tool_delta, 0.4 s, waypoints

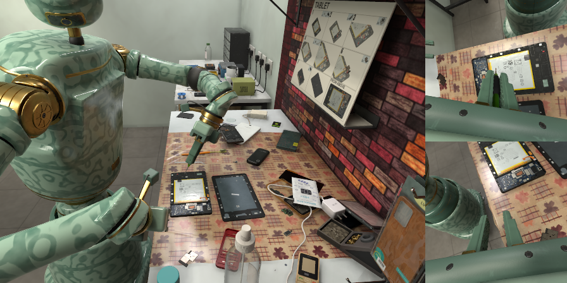R -139 475 467, 5 73 68, 100 1 -9, 24. L -59 431 669, -43 86 -28, 25 41 88, 10. Base. Camera 553, 1 48 88, 100 -1 0

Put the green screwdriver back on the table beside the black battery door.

R598536541500500500500 L508529474537498411490 B500500500
